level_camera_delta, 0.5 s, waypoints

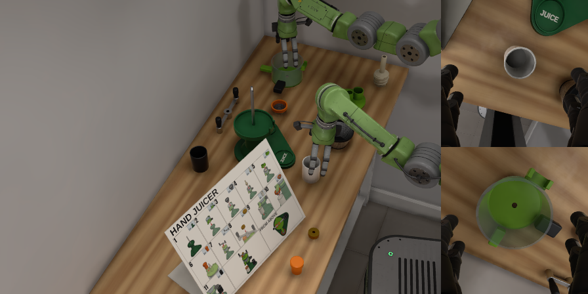R 131 1446 1781, 0 100 0, 13 0 -99, 126, tips 18 -74 147, 18 74 147, -18 74 147, -18 -74 147. L 188 1427 1263, -11 99 11, 11 -10 99, 126, tips 18 74 147, 18 -74 147, -18 -74 147, -18 74 147. Base. Camera 1572, -6 74 67, 100 8 0

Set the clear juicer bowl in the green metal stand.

R503551500500501500500i500500500m500500500 L500500500 B500500500
